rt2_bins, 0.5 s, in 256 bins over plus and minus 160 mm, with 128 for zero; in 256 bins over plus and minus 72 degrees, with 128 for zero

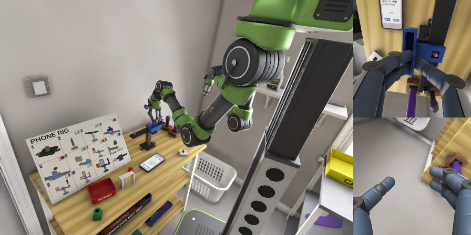R 362 -496 340, 30 -23 -93, -25 92 -31, 53, tips 0 -36 145, 12 34 146, -12 34 146. L 530 -93 215, -10 3 -99, 96 -26 -10, 0, tips 0 10 145, 12 -7 146, -12 -7 146. Base. Camera 70 772 776, 31 -83 -47, -90 -41 13

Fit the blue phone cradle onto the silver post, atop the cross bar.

0 128 128 128 128 128 128 148 128 128 128 128 128 128 128 128 128 127 128 118 128 126 128 254 128 128 128 128 128 128 128 128 128 128 128 128
